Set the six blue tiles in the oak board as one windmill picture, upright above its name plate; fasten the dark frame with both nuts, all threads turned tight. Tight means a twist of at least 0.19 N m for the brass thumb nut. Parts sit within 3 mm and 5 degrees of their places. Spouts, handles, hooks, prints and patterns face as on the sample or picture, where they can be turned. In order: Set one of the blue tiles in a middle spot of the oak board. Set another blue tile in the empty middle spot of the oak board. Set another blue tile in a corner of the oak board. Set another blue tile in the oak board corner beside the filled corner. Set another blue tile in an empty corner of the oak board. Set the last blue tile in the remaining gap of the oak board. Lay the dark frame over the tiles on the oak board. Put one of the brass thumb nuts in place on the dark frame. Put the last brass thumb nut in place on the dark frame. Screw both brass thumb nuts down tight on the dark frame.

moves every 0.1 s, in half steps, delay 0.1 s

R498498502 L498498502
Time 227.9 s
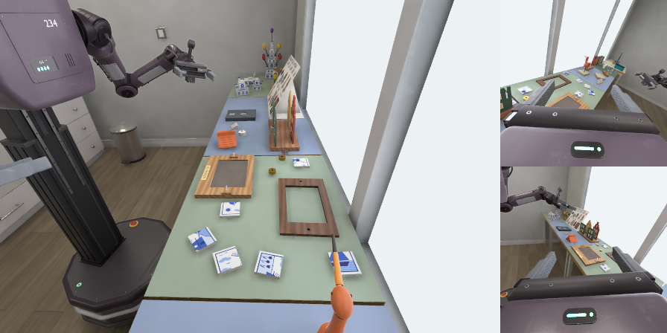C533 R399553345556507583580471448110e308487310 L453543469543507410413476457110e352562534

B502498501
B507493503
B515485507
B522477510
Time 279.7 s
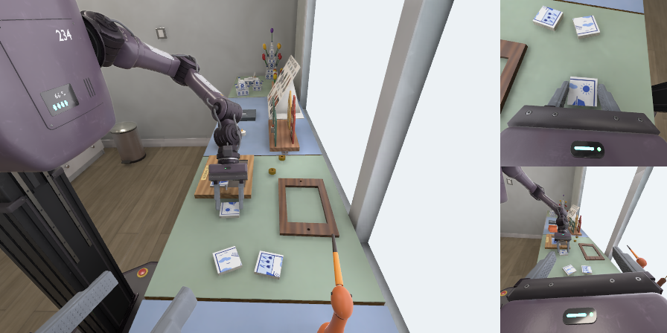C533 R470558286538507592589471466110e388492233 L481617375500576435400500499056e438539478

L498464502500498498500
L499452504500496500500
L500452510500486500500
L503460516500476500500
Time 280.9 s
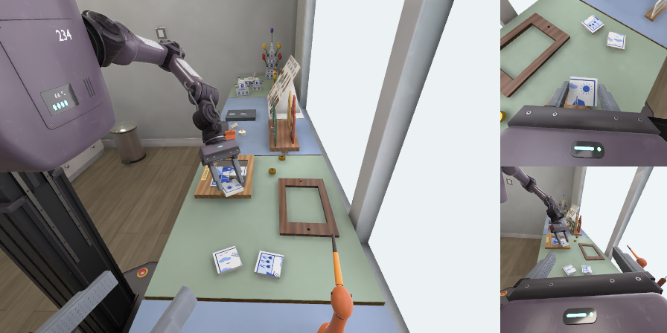C533 R470558286538507592589471466110e388492233 L483604386533576443414500450056e424528488

L504498530500464500500
L503498528500464500500
L503498528500464500500
L504498530500464500500
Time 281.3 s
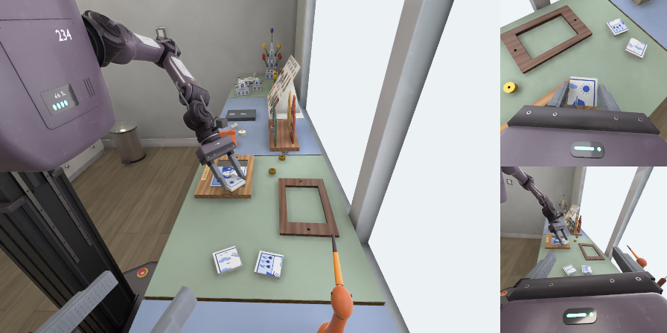C533 R470558286538507592589471466110e388492233 L484603392547576455431500428056e420525490

L503498528500464500500
L505498528500464500500
L505498528500464498500
L503500528500464498500
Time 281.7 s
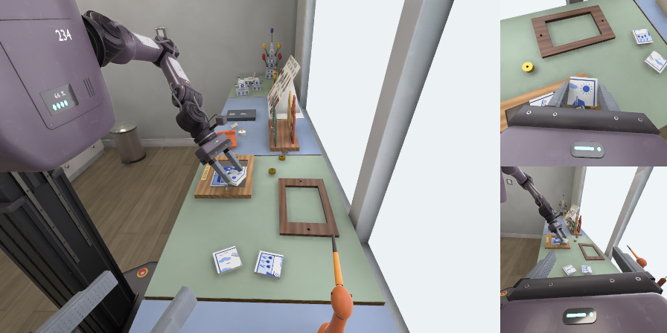C533 R470558286538507592589471466110e388492233 L485603399558576470454500411056e419525490

L503506528500464500500
L503514528500464500500
L502522524500468500500
L501526518500472500500
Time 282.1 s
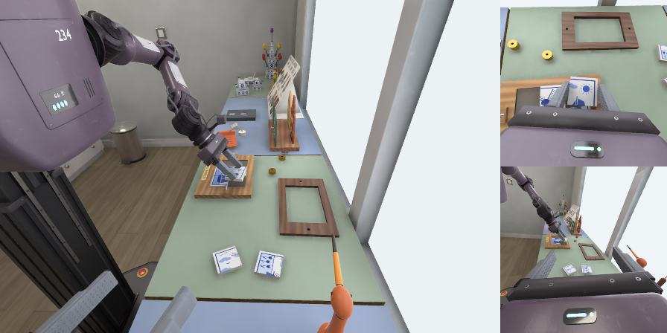C533 R470558286538507592589471466110e388492233 L487605405564576487480500402056e419529489

L500522512502482500500
L497514507
L498506502500498500500
hold
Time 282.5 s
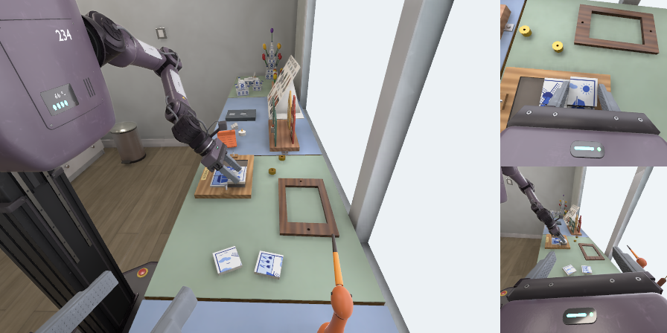C533 R470558286538507592589472466110e388492233 L487609407565576497494501400056e420534487

hold
hold
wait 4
L496502501
L496504501500500498500
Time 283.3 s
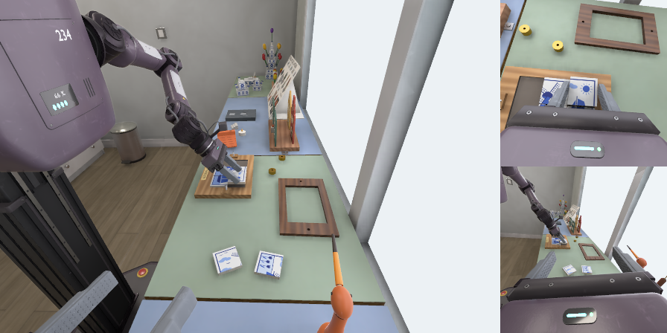C533 R470558286538507592589471466110e388492233 L487610407565576497495500400056e420534487

L498506500
L498508502
L496508503
L495506505
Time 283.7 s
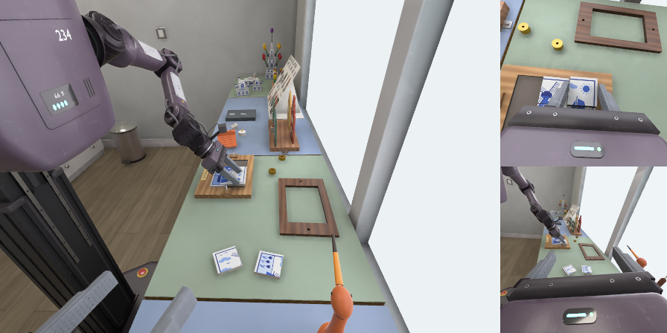C533 R470558286538507592589471466110e388492233 L487611407565576497495500400056e420535487

L495504505506500499500
L496504503510500500500
L498504498508500501500
L498502498506500499500
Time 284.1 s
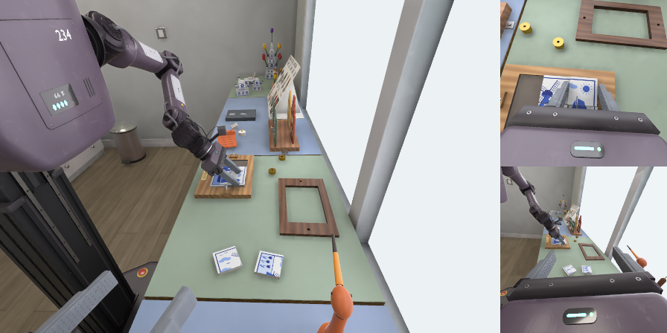C533 R470558286538507592589471466110e388492233 L486613408565576500495505400056e421537486

L498500500504500499500
L498498500502500500500
hold
hold
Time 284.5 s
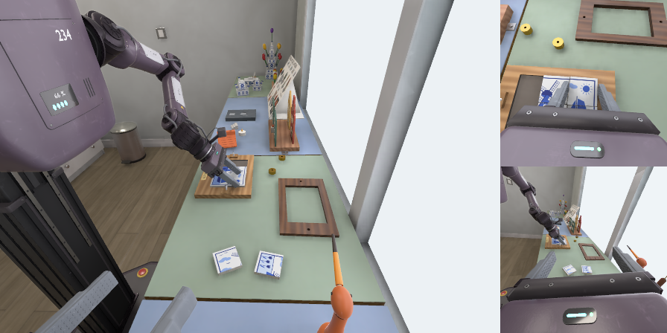C533 R470558286538507592589471466110e388492233 L486613408565576502495507400056e422539485

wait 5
L498500500500500500510
L498500500500500500506
hold
hold
hold
